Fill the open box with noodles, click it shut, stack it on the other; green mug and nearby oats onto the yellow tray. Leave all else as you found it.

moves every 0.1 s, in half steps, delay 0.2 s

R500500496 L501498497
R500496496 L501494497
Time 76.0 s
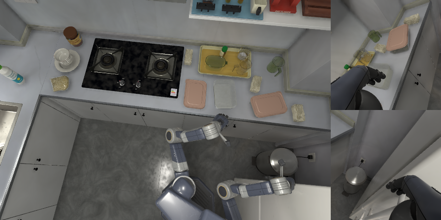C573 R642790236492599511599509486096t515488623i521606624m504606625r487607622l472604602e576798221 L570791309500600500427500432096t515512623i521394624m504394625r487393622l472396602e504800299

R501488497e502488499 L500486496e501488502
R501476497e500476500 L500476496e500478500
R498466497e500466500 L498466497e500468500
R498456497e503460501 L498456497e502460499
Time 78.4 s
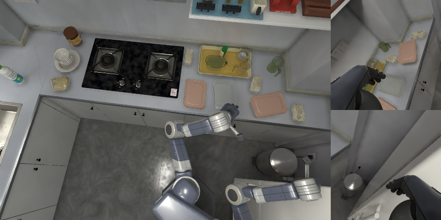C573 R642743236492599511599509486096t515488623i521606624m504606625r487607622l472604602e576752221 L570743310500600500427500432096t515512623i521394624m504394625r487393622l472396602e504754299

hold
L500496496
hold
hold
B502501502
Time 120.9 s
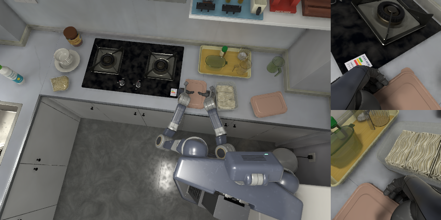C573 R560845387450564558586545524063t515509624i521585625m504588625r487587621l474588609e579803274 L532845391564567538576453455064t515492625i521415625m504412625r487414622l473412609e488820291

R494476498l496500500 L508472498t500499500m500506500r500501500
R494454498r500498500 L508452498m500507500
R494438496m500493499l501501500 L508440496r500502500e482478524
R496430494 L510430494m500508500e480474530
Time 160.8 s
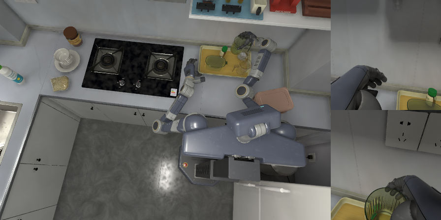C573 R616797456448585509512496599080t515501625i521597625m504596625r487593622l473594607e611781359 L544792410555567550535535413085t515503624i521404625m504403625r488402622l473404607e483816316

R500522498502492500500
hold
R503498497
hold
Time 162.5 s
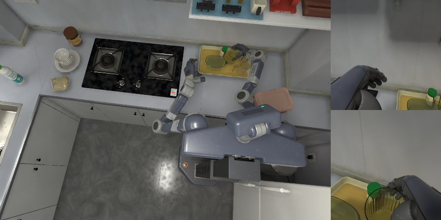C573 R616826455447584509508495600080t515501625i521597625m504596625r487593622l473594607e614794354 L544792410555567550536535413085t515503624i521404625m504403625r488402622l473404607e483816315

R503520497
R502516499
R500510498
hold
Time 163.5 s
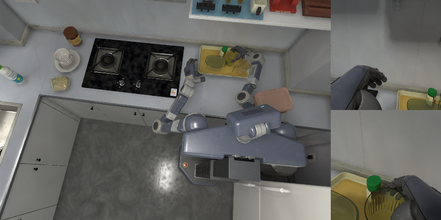C573 R616832455447584509508495600084t515499624i521598625m504597625r487593622l473594607e614796353 L544792410555567550536535413085t515503624i521404625m504403625r488402622l473404607e483816315

Rt500493500i500506499m500507500r500508500l499509496
Rt500492499i500505499m500505500r500507500l499507497
Rt500493498i500504499r500505500l499506497
Ri500501500
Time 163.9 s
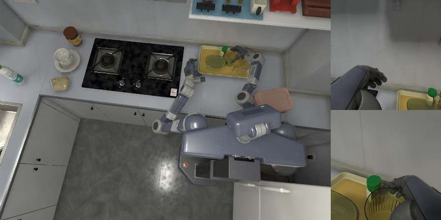C573 R616832455447584509508495600096t515490624i521606624m503604625r487603622l472601604e614796353 L544792410555567550536535413085t515503624i521404625m504403625r488402622l473404607e483816316

Rt500499500i500498501
Rt500501500i500497501
hold
R503490497 L490502500501500504500
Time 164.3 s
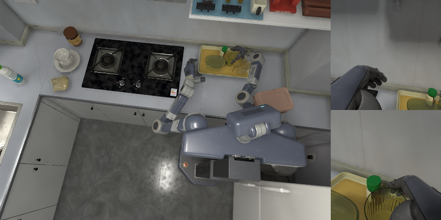C573 R616832455447584509508495600096t515488623i521605624m503604625r487604622l472603603e614796353 L544792410555567550536535413085t515503624i521404625m504403625r488402622l473404607e483816316

R507474496t500502501 L470508507499500512500
R509458496t500502501 L447514514499502522500
R509448496 L428520518499502531500e456462485
R507444496501504502500 L419524520500502535500e455456483
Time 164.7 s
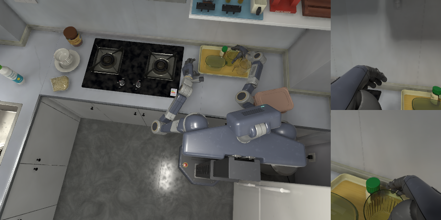C573 R617827455447584509508495600096t515490624i521604625m503604625r487604622l472603603e614795354 L538794412549572549532538413085t515503624i521404625m504403625r488402622l473404607e479813314

R506446493503508503500t500499500 L417524521499502537500e459456482
R507452487505508503500 L416524523499500537500e464458485
R511462480505508503500 L417524521498500534500
R521470466505510503500 L417524519498502534500
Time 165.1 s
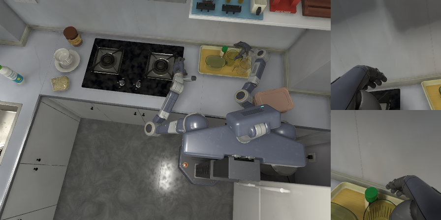C573 R619815454446583514514492599096t515489623i521604625m503604625r487604622l472603603e611793354 L516801418526584548518545412085t515503624i521404625m504403625r488402622l473404607e470804309

R529470449507512506500 L420524516500502535500
R536468437507514506500e472524473 L419526511499502537500e479468483
R537466431507516506500e472522471 L419526505499502537500e479466483
R540466427509516506500e476522472 L416526498500500535500e485470478
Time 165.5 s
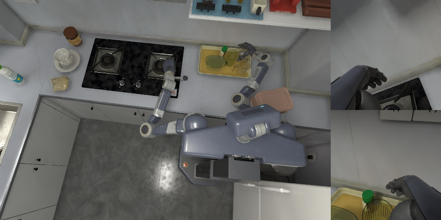C573 R624809445445581523523488597096t515489624i521604625m503604625r487604622l472603603e606798348 L499807421506588547505546412085t515503624i521404625m504403625r488402622l473404607e465796306

R540466427509516506500 L415526494500500535500
R540466427509516506500 L418526491498502534500
R540466427509516506500 L416526488497502536500
R540466427507516506500 L415528486499500537500
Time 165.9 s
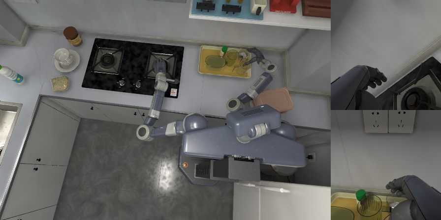C573 R633800428446575537537482591096t515489624i521604625m503604625r487604622l472603603e601803342 L476814420480587546490545411085t515503624i521404625m504403625r488402622l473404607e461790300

R540466427506516508500 L417528486500502535500
R539468431508516508500e492504492 L419528487498502534500
R535472439507514506500e493500494 L421526485498500533500
R528478451505510503500e497500497 L435522489499502529500
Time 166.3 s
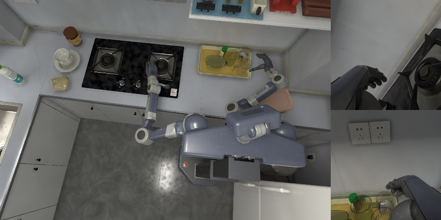C573 R641793415447571547548479585096t515489624i521604625m503604625r487604622l472603603e599805338 L459819418461580545479540411085t515503624i521404625m504403625r488402622l473404607e460787294

R521484466503508503500 L453516491499502520500
R511490480501504502500 L473508493501500513500
R506496491
L499498498
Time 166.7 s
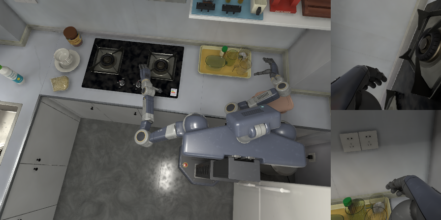C573 R645790407449568553554478581096t515489624i521604625m503604625r487604622l472603603e599805338 L447823416448572545472536411085t515503624i521404625m504403625r488402622l473404607e461787292

hold
hold
B500502500
B500506501
B501512502
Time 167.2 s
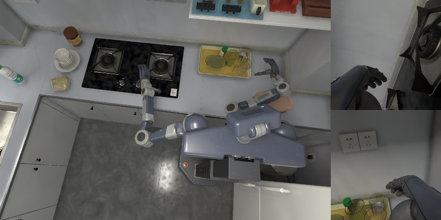C573 R645790407449568553554478581096t515489624i521604625m503604625r487604622l472603603e599805338 L447823416448572545472536411085t515503624i521404625m504403625r488402622l473404607e461788292

B501519503
B501526503
B501532504
B502538505
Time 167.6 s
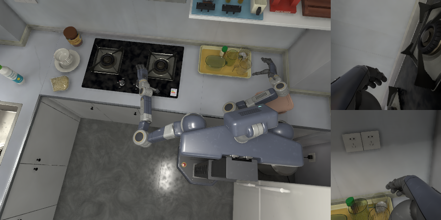C573 R638790408448568552553478582096t515489624i521604625m503604625r487604622l472603603e590805339 L440823416448572545473536411085t515503624i521404625m504403625r488402622l473404607e453788292

B502543506
B502547507
B502551508
L501498498 B503555508
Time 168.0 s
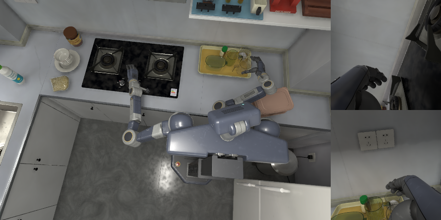C573 R615790413448568551552478583096t515489624i521604625m503604625r487604622l472603603e571805342 L417823417447572544475536410085t515503624i521404625m504403625r488402622l473404607e434788293

B503558508
B502561509
B502563509
B503563509
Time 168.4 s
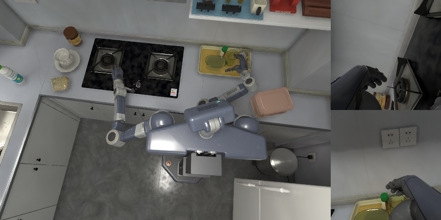C573 R590790417446568550550478584096t515489624i521604625m503604625r487604622l472603603e544805346 L392823417446572543477536410085t515503624i521404625m504403625r488402622l473404607e408788293

B503563509
B502564509
B502563509
B503561509
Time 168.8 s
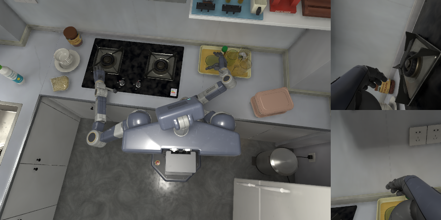C573 R554790421445568548547478585096t515489624i521604625m503604625r487604622l472603603e514805349 L356823415445572541479536409085t515503624i521404625m504403625r488402622l473404607e380788292

B503558508
B502556507
B502552507
B502548507
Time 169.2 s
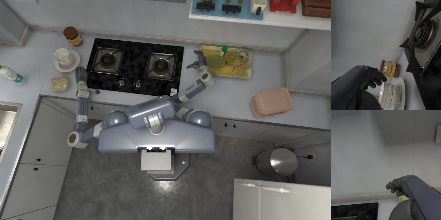C573 R528790424444568547545478586096t515489624i521604625m503604625r487604622l472603603e486805351 L330823413444573540482536409085t515503624i521404625m504403625r488402622l473404607e354788291

B502543507
B502538506
B502532504
B501526503
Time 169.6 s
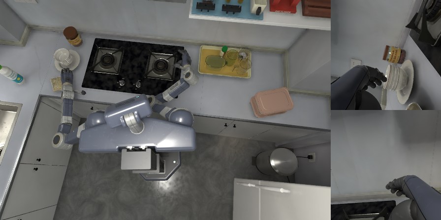C573 R504790426443568546543478587096t515489624i521604625m503604625r487604622l472603603e466805352 L307823411443573539484536408085t515503624i521404625m504403625r488402622l473404607e334788289

B501520503
B501514502
B500507501
hold
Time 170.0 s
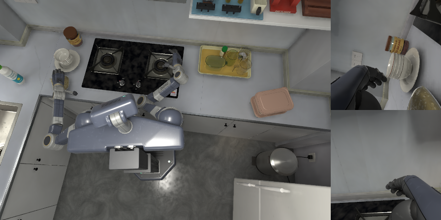C573 R492790427443568545543478588096t515489624i521604625m503604625r487604622l472603603e456805353 L295823410443572538484536408085t515503624i521404625m504403625r488402622l473404607e325788289

hold
hold
hold
hold
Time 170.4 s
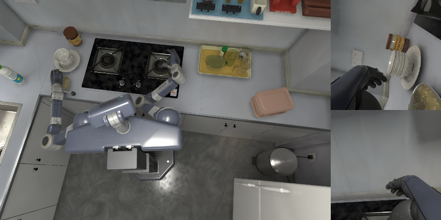C573 R492790427442568545543478588096t515489624i521604625m503604625r487604622l472603603e455805352 L294823410442572538484536408085t515503624i521404625m504403625r488402622l473404607e325788288

hold
hold
hold
Li500499500
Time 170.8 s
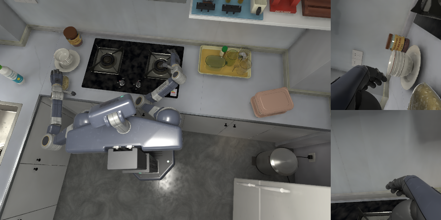C573 R491790427442568545542478588096t515489624i521604625m503604625r487604622l472603603e455805352 L294823410443573538485536408085t515503624i521404625m504403625r488402622l473404607e324788288

Lt500504499i500494498m500498499
Lt499515496i500483493m500489496r500494498l499496498
Lt499524491i500479490m500478491r500482493l499491495
Lt502527485i500475485m500476489r500477490l498482488
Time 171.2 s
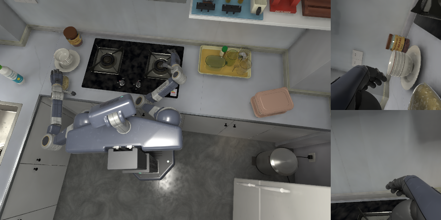C573 R491790427442568545543478588096t515489624i521604625m503604625r487604622l472603603e455805352 L294823410443572538484536408090t515505624i521400624m504402624r487402622l473404607e324788288

Lt500518488i500482488m500479488r500478488l498476482
Lt499511490l497478481
Lt499506493m500494495r500491493
Lt501502497r500495496
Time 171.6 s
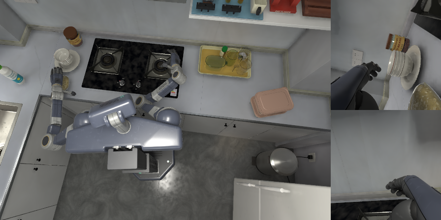C573 R491790427442568545542478588096t515489624i521604625m503604625r487604622l472603603e455805352 L294823410443572538484536408096t515535609i521371608m504372610r487374608l471380590e324788288

L501500498t501496504i500505504m500505504r500504504l501504504
L496504500497496492500i500506505m500505504r500504504l501503504
L493510502493494484500t500496504i500506505m500505504r500505504
L490516505489492479500t500496503i500505504m500504504r500503503l501503503
